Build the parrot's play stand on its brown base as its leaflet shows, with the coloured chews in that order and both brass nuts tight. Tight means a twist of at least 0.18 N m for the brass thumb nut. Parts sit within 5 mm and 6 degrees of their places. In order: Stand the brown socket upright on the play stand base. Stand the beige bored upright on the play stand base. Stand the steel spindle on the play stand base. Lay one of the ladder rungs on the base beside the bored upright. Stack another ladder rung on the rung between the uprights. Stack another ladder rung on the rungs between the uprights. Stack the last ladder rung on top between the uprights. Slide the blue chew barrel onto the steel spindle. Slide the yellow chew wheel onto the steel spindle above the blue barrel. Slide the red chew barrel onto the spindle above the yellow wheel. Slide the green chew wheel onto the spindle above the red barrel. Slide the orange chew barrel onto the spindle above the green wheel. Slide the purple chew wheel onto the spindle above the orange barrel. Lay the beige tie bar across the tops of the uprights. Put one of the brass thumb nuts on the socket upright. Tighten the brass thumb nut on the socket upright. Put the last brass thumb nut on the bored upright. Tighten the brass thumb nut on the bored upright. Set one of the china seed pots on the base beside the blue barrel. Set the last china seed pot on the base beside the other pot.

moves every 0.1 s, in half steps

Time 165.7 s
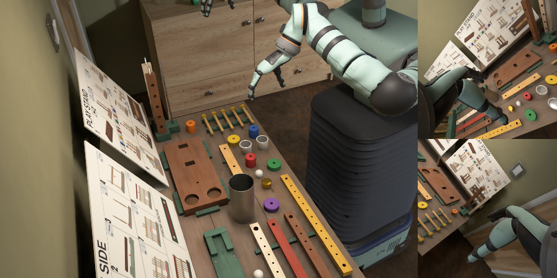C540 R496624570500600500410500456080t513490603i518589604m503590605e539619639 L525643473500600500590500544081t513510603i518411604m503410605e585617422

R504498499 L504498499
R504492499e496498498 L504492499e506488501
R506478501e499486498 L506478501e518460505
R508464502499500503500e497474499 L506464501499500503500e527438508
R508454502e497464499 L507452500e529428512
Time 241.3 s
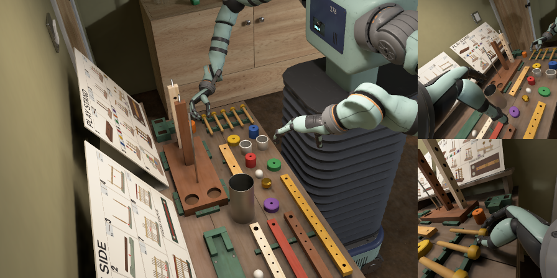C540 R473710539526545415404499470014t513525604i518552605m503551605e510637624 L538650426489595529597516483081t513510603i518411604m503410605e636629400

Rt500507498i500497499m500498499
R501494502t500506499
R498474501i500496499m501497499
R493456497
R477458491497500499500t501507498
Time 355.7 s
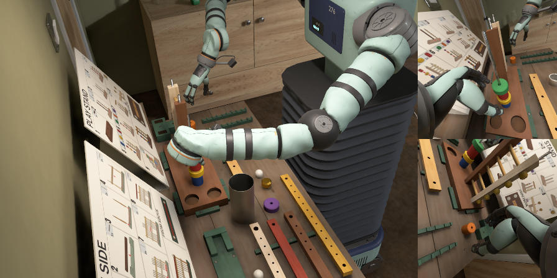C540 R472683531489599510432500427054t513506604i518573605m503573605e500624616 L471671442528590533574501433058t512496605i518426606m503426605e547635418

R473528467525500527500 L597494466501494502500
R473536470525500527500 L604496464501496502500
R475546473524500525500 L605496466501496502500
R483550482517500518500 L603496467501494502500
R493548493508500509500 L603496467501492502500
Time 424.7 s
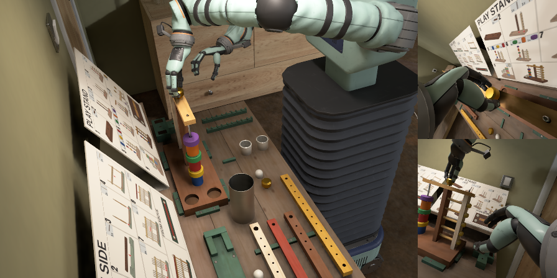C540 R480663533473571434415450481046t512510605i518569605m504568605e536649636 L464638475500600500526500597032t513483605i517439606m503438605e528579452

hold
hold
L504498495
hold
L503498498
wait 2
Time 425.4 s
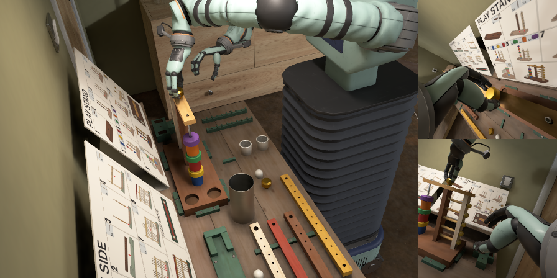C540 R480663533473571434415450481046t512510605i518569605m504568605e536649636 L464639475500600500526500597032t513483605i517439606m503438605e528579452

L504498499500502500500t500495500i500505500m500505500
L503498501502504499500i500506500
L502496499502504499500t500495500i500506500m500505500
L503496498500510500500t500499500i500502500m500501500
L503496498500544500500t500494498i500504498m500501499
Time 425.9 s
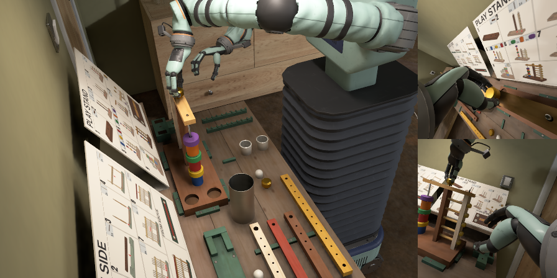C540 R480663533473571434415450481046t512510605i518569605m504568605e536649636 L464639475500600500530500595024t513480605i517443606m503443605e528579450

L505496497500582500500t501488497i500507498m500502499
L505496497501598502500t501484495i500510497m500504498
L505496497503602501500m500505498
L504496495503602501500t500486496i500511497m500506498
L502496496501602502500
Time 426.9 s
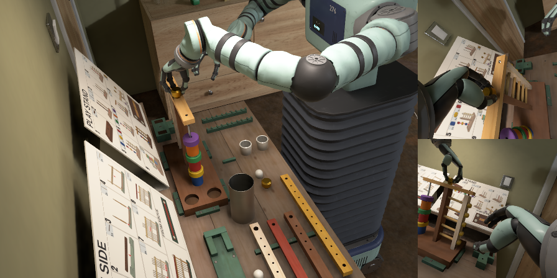C540 R480663533473571435415450481046t512510605i518569605m504568605e536649636 L465639474501600499589499455012t514472603i517451604m503445605e541602417

L502496499503602501500
L502496499502602499500
L501494502502594499500
L502494503503560501500
hold
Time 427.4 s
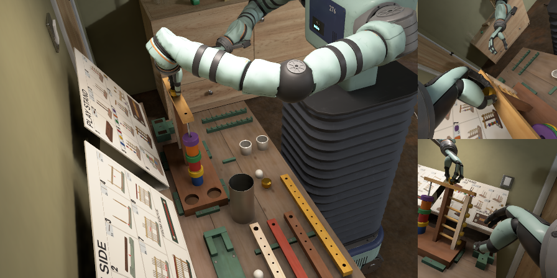C540 R480663533473571435415450481046t512510605i518569605m504568605e536649636 L464639474500600500517500402011t514472603i517451604m504445605e533608427

Lt499494499i500502500
Lt498497499i500500501m500506498
Lm500505498
Lt499497499m500503499
Lt499499500i500500499m500502500
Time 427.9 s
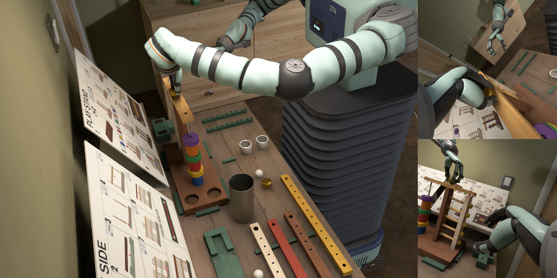C540 R480663533473571435415450481046t512510605i518569605m504568605e536649636 L464639474500600500516500401013t513473603i518449605m503445605e533608428

L503494501t499500500i500499499
L503494501i500499500
Lm501503498
Lt499496499i500502500m501504498
Lt499497499
Li500501500m500503499
Lt500499500m500501500
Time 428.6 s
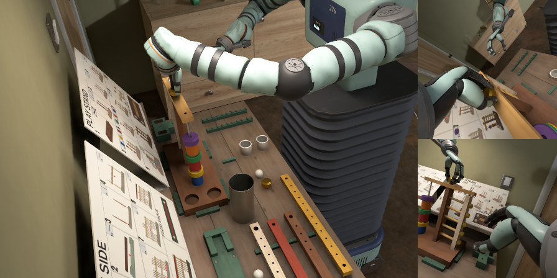C540 R480663533473571435415450481046t512510605i518569605m504568605e536649636 L464639474500600500516500401015t512474604i518448605m504445605e533608428

L504494499498494501500t500501500i500499500m500499500
L504496499498462501500t500502500i500498500m500499500
L503496498500424500500t500502500i500497500m500498500
L505496497500404500500t500502500i500497500m500498500
L506496498501398502500t500504500i500495500m500496499
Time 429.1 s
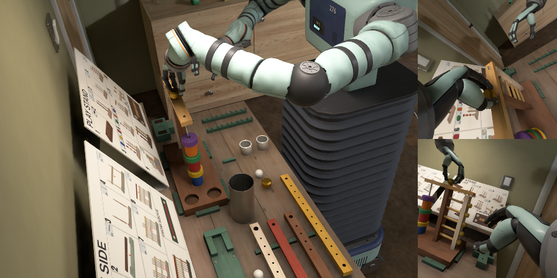C540 R480663533473571434415450481046t512510605i518569605m504568605e536649636 L464639474501600499568498427022t512477604i518445605m504442606e539605419

L506496501501398502500t500506500i500494500m500495499
L504496502501400502500i500495500m500495499
L501496502501398502500m500498500
L501496502500398500500i500498500m500501500
L501496502500398500500
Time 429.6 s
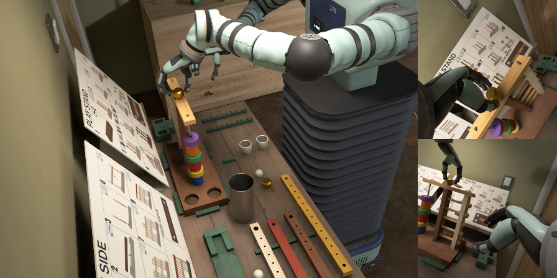C540 R480663533473571435415450481046t512510605i518569605m504568605e536649636 L464638475501600500599499514032t512483604i518439605m504438605e539592421

L501496502500398500500
L503498501500398500500
L503498501497398499500
L503496501497398499500
L504494502497400499500
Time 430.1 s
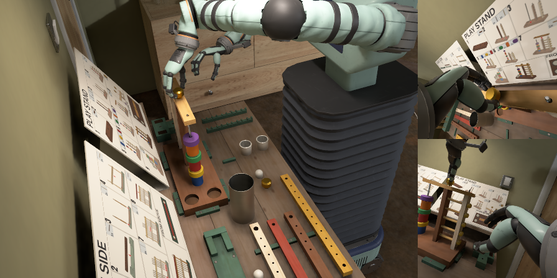C540 R480663533473571435415450481046t512510605i518569605m504568605e536649636 L464639475500600501545499589032t512483604i518438605m504438605e530580443

L504494502499432498500
L503496501500474500500
hold
hold
hold
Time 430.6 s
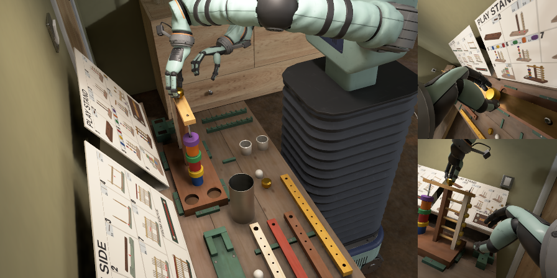C540 R480663533473571435415450481046t512510605i518569605m504568605e536649636 L464638475499600501526500597032t512483604i518438605m504438605e528578452

hold
L504496502
hold
Lt500496500i500504500m500503500
L505500497499502498500m500504500
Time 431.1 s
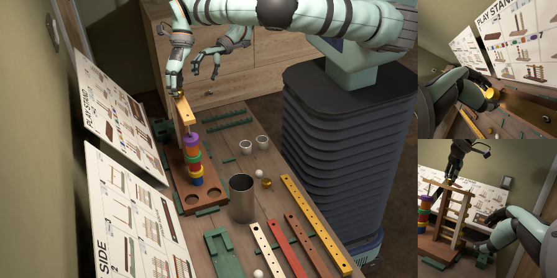C540 R480663533473571434415450481046t512510605i518569605m504568605e536649636 L464638475500600500526500597029t512481604i518440605m504440605e528578452

L506500498499504498500i500504500
L504498499500504500500t500500501i500499500m500504500
L504498499500520500500t500502500i500499500m500504500
L503498498500558500500t500498500i500502500m500499500
L504496495500590500500t501492498i500506499m500500499
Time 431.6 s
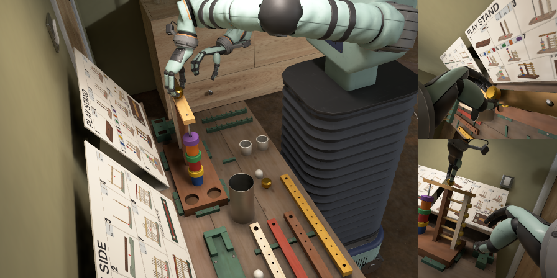C540 R480663533473571434415450481046t512510605i518569605m504568605e536649636 L464639475501600499554500584026t512480604i518441605m504443605e529579446

L504496495502602499500t501486497i500510498m500503499
L504496495503604501500t501484496i499511497m500505499
L503496498501604502500i499511497m500506498
L503496498501606502500i499511497
L503494498503606501500
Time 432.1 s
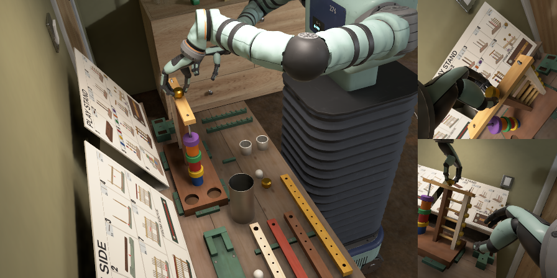C540 R480663533473571434415450481046t512510605i518569605m504568605e536649636 L465639475501600499600499501020t513477604i517444605m503444604e538591422

L503494498503604501500m500505499
L501496497501604502500
L501496497501604502500
L501496497502604499500
L500496500503588501500
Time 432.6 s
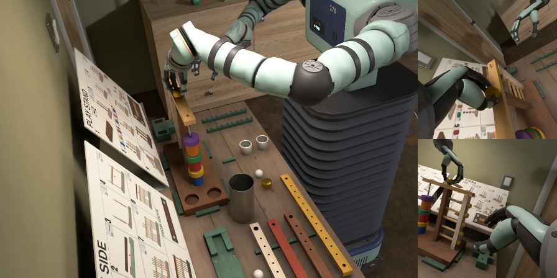C540 R480663533473571435415450481046t512510605i518569605m504568605e536649636 L465639474500600498557499418019t513477604i517444605m503445605e539604418

L501494502503548501500
L504494502502514499500
Lt499486496i500511497
L504496499
Li500510497
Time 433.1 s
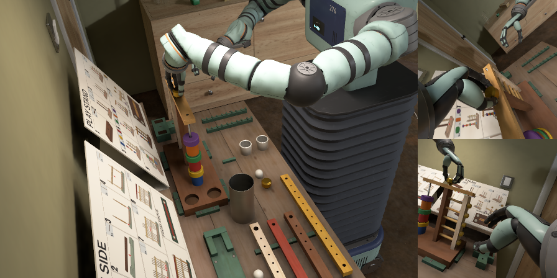C540 R480663533473571434415450481046t512510605i518569605m504568605e536649636 L465639474500600500546500411018t512476604i518445605m503446605e537607421

Lt500494499i500504499m500502500
L502496499500496500500t501500500i499499500m500499500
L503496501500468500500t501502500i499498500
L504496499500428500500t501502500i499498500m500498500
L506494498500404500500t501502500i500498500m500498500
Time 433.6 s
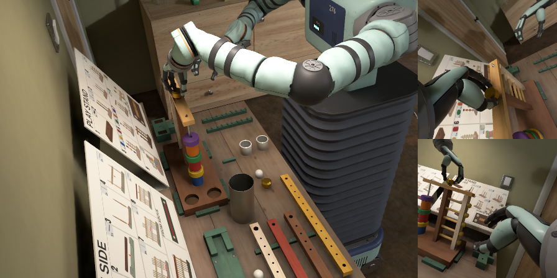C540 R480663533473571434415450481046t512510605i518569605m504568605e536649636 L464639474501600499575499434024t512479604i517442605m503443605e540604417

L506494501501398502500t501503500i500497500m500497500
L504496502501396502500i500497500m500497500
L502496503500394500500i500498500
L501496502500394500500
L500496500498394501500
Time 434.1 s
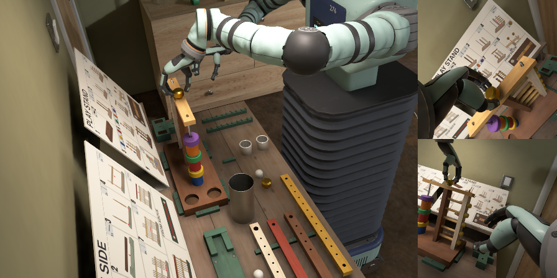C540 R480663533473571435415450481046t512510605i518569605m504568605e536649636 L465639475501600501597499526029t513481604i517439605m503440605e538589422

L501496502497394499500m500499500
L503496501499394498500t500501500
L503496501497396499500
L503496501497396499500i500499500
L503494501497422499500
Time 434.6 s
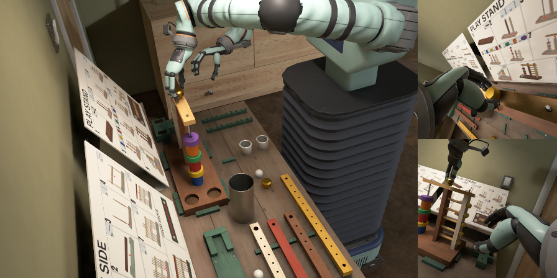C540 R480663533473571435415450481046t512510605i518569605m504568605e536649636 L464639475500600500534500594031t513482604i517439605m503439605e529578448

L503494501499464498500
hold
L505498497500500500500
hold
hold
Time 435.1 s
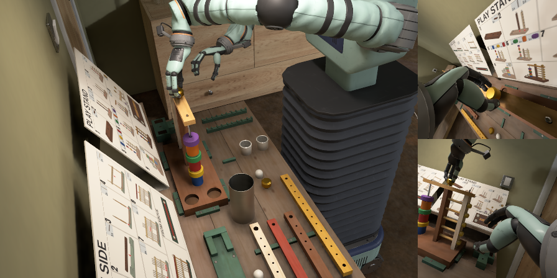C540 R480663533473571435415450481046t512510605i518569605m504568605e536649636 L464638475501600500525500597031t513482604i518438605m503439605e528578453

hold
hold
hold
L505498497
L505500497
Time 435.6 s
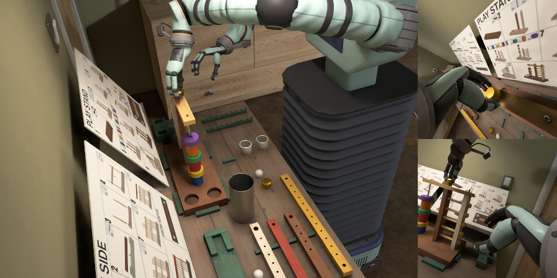C540 R480663533473571435415450481046t512510605i518569605m504568605e536649636 L464639475501600500526500597031t513482604i518438605m503439605e528578453

hold
hold
Lm501501500
L502496499500502500500t499496500i500505500m501505500
L502496499501504502500m500505500
L503496498501504502500i500505500m500505500
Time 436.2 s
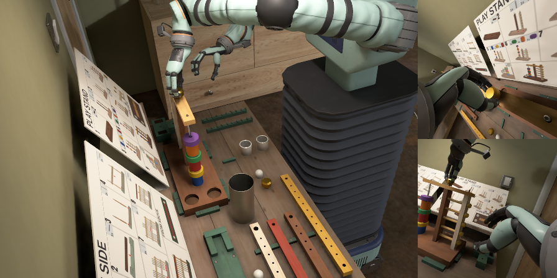C540 R480663533473571434415450481046t512510605i518569605m504568605e536649636 L464639475500600500527500596026t513480604i517441605m504442605e528578452

L503498498500512500500t500501500i500501500m500501500
L503498498500546500500t501494499i500504499m500501499
L503498498500582500500t501488497i500507498m500503498
L505496497501598502500t501484496i500509497m500504498
L505494497503602501500t500487497m500505499
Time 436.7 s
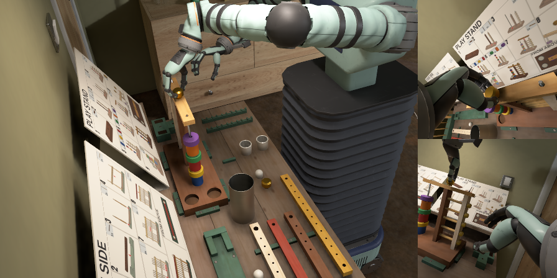C540 R480663533473571434415450481046t512510605i518569605m504568605e536649636 L464639475501600500578500562020t514476604i518444605m503444605e532581437

L505494497502602499500t500487497i499510498m500506499
L503496498500602500500
L502496499501602502500t500487496i500511497m501506498
L502496496503602501500m501506498
L502496496503602501500
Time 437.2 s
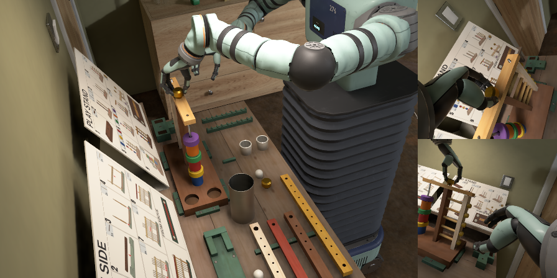C540 R480663533473571434415450481046t512510605i518569605m504568605e536649636 L465639474501600499596498471018t514476604i518445605m504446605e540595418

L501494497503602501500
L501494497503602501500
L500496500503596501500
L501496502503560501500
L504496502503522501500
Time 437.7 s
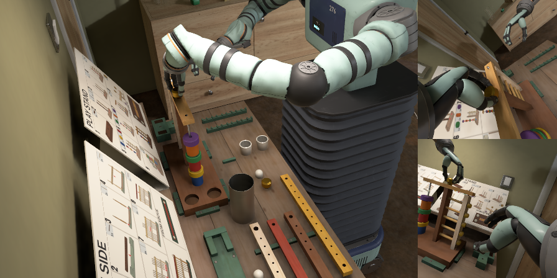C540 R480663533473571435415450481046t512510605i518569605m504568605e536649636 L464639474500600500551500414016t514475603i519446605m504447605e538606420

L506494501t499490497i499507498m500504498
Lt499492498i499505499m500503499
hold
Lt499492498
Li499506498
L501494502
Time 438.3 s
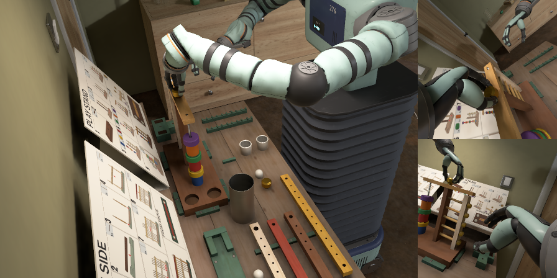C540 R480663533473571435415450481046t512510605i518569605m504568605e536649636 L464639474500600500550500414017t513475604i518445605m503446605e538606420

hold
hold
L503496498
hold
L503496498500498500500t500496499i500503499m500502499
L503496501500496500500t501500500i500499500m500500501
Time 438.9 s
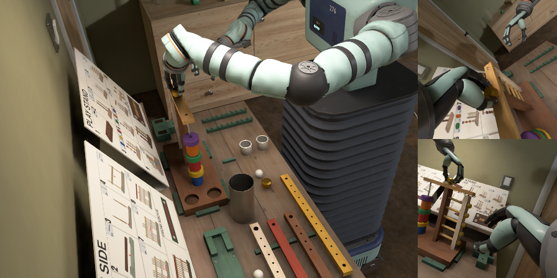C540 R480663533473571435415450481046t512510605i518569605m504568605e536649636 L464639474500600500551500414018t513476604i518445605m503446605e538606420

L503496501500474500500t500501500m500499500
L504496499497434499500t500501500i500499500m500498500
L504494499498406501500t500502500i500498500m500498499
L506494501501398502500t500502500i500497500m500497500
L506494501503398501500t500504500i500496500m500497499
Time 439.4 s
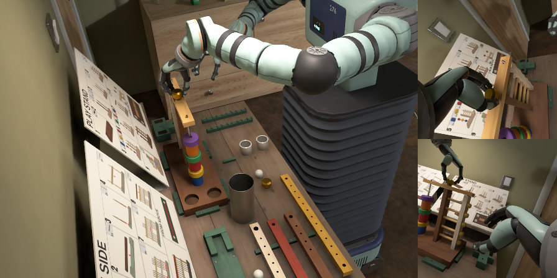C540 R480663533473571435415450481046t512510605i518569605m504568605e536649636 L465639474501600500595499469026t513480604i518441605m503441606e541597417

L504496502500398500500i500498500m500498499
L501496502500398500500
L498496501498398501500t501500500
L500498500498396501500t500499500m500499500
L503496501497396499500t500501500i500499500
